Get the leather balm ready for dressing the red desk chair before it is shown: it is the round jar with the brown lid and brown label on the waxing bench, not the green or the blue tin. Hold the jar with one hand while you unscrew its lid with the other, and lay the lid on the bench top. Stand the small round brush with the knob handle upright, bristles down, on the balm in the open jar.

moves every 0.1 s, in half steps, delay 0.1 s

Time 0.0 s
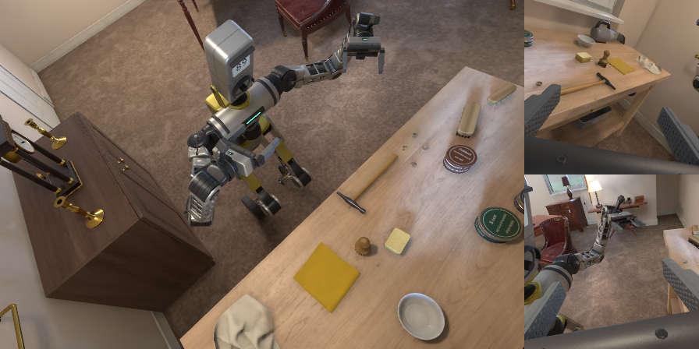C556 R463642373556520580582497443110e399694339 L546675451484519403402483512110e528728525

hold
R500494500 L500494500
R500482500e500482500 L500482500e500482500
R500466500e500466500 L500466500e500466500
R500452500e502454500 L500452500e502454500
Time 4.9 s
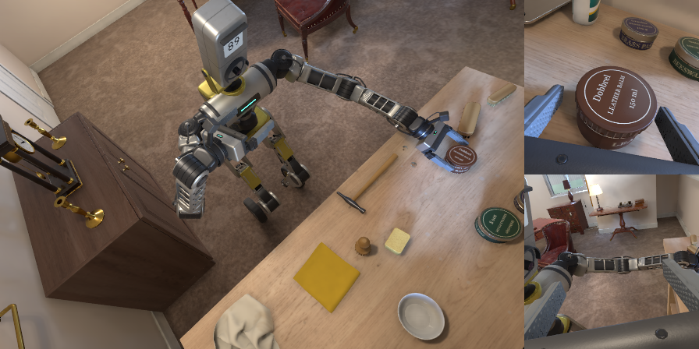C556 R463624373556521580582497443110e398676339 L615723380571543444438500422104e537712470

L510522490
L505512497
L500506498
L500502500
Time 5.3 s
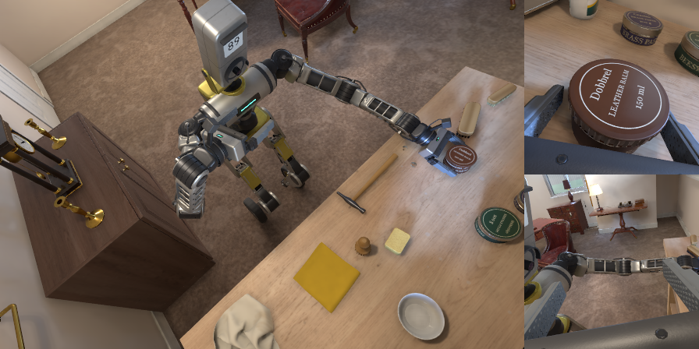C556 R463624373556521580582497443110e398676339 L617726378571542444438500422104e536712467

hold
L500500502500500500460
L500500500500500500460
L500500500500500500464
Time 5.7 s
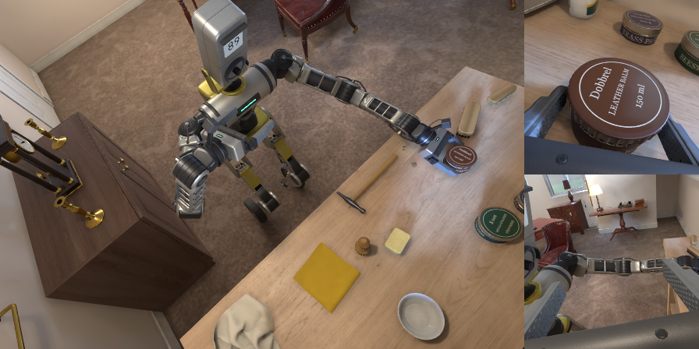C556 R463624373556520580582497443110e398676339 L616727378571542444438500422077e536712468

hold
hold
hold
L489482495500502500500
L474464490500506500500
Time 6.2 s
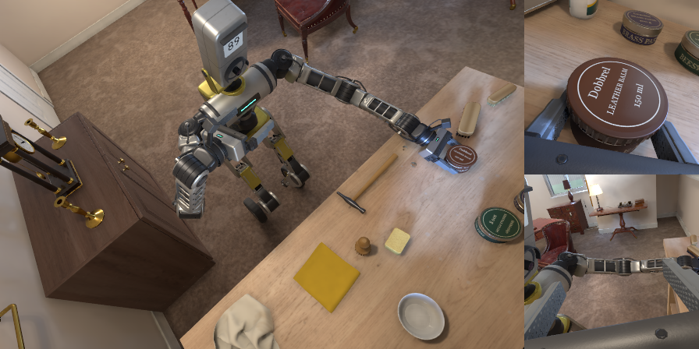C556 R463624373556521580582497443110e398676339 L616726378571543443437500422077e536712468

L444456477498512500500
L416464464500518500500
L399474458500522500500
L389478456500524500500
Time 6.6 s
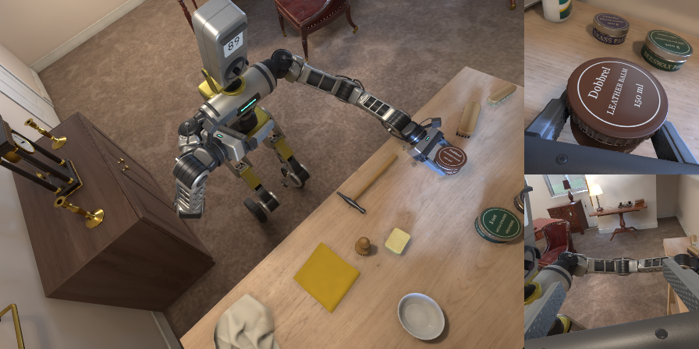C556 R463624372556520580582497443110e398676339 L599718371563542435429500430077e536714470

L386480453500526500500
L384480451500526500500
L384484453500526500500
R502502498500502502500 L384486453500526500500
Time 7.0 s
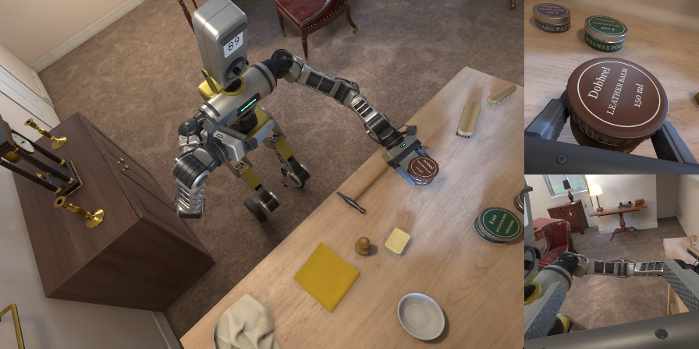C556 R463624373556520580582497443110e398676339 L575714361550543425417500445077e534717469

R517514488496508507500 L386486453500526500500
R533530471491518514494 L386488453500526500500
R551550456486528524500 L386492453498526500500
R562568444485534529497 L383496455498526500500
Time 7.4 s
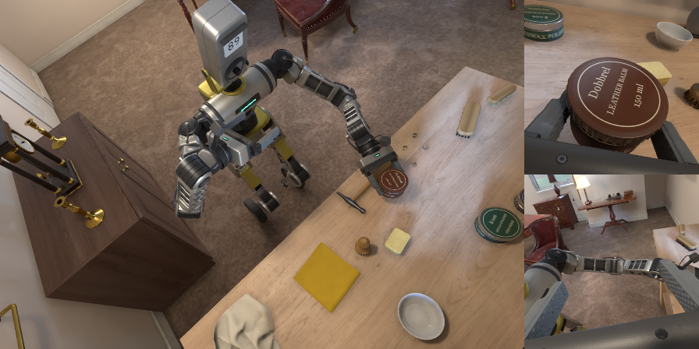C556 R470630367563531571575502434104e398674339 L550712351535542416408500462077e531719463

R565586441486536527500 L383500455500524500500
R558598442486536526500 L385506455500524500500e480502463
R550608444487534522500 L385512455500526500500
R544610451488532518495 L387518456500526502500
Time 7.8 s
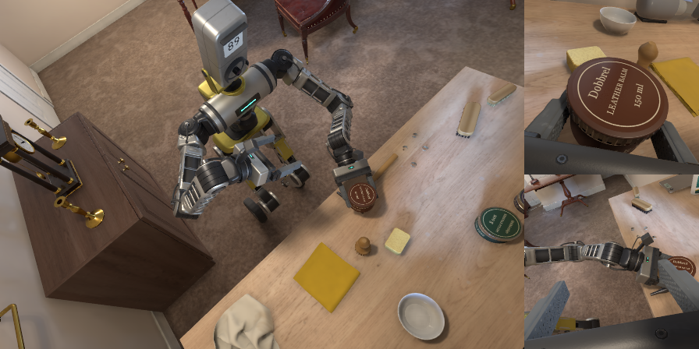C556 R483651355571551550554507416102e396676339 L524713341519542411402500479077e526720455

R539614456490528516500 L391528457500524502500
R534614459491526514500 L400536461500522500500
R530614460491526512500 L426542473500516500500
R527614461491524512497 L451542483500510500500
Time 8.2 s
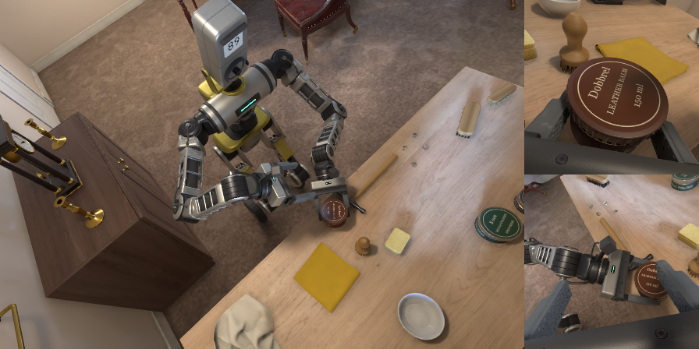C556 R491676345573561531535505407097e393684339 L504721333505543410400500495077e519723448

R526616465493522511500 L473536492500506500500
R526616467494522509500 L489526495
R522610466492522508500 L496512499498502500500
R519600470492520508500
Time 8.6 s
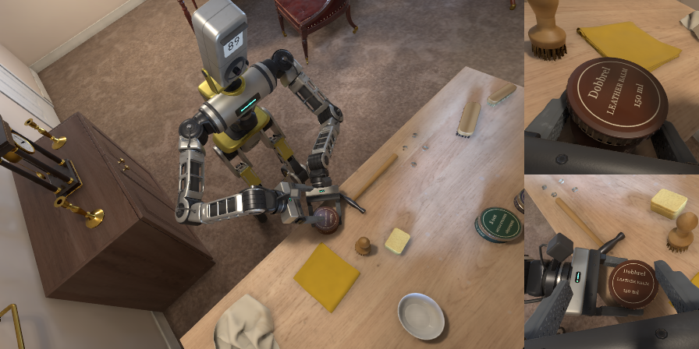C556 R496701337572568515519502402094e391692340 L500726332502542409400500498077e516725448

R516578477495514505500
R510554484497510503497
R504528493
R502508498
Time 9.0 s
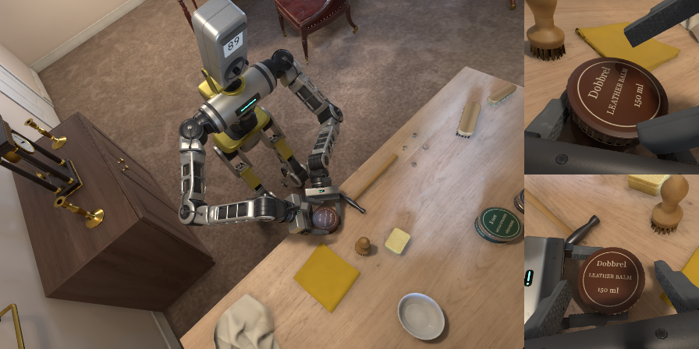C556 R499713334570571508511500401091e392696341 L500726332502542409400500498077e516725448

hold
R500500500
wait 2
R512516503
R525532508
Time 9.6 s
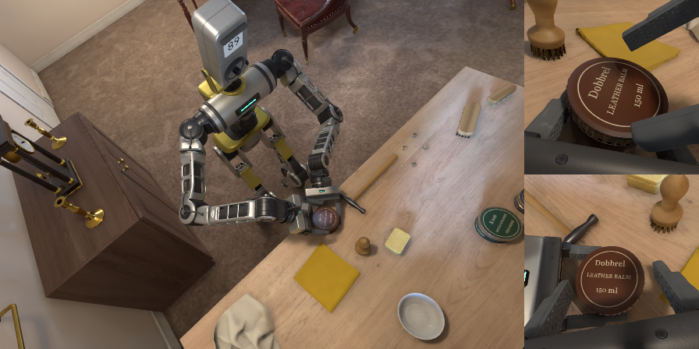C556 R500715334570571508511500401091e393696341 L500726332502542409400500498077e516725448

R533540510
R531546507
R532542505498502502500
R532540505
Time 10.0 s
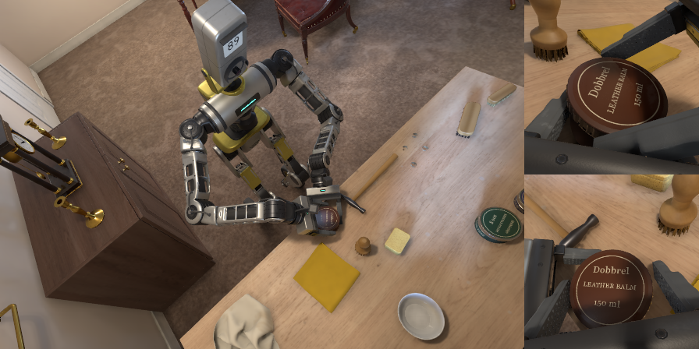C556 R505721335570570509511502401090e397699342 L501726332502541409400500498077e517725449

R530536505 L490502498504500501500
R527532506496500499470
R523526505
R519524504
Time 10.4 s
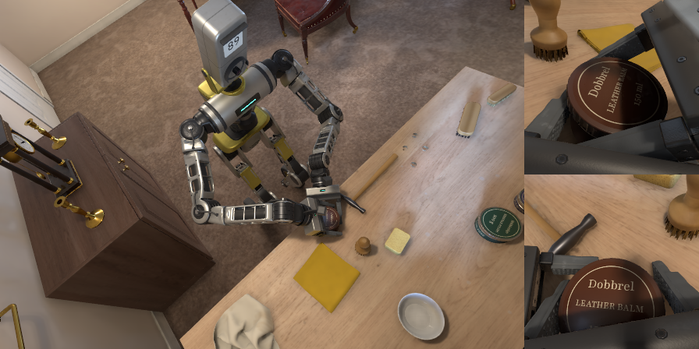C556 R510725336571570509512501401084e401701343 L501726332503541409400500497077e517725449

R518536500498502502500
R518548500
R514550501
L484502498
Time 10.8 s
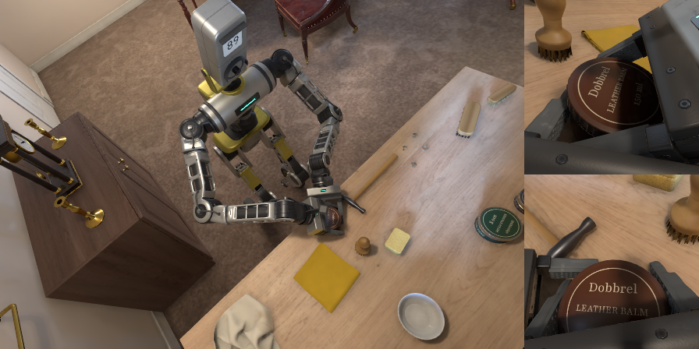C556 R511726336572569507510500401084e402702344 L502726332504541409400500496077e516725449

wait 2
R510550502
R510554502501496504500
R509556506501488504500
R508550510498480502500
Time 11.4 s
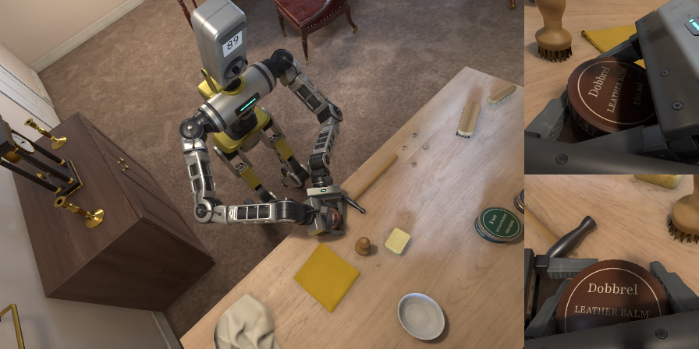C556 R511727336570571509512500401084e403702344 L502726332504541409400501496077e516725449

R507546514498470500500
R504546517500462500500
R503546521500458500500
R501546523500456500500
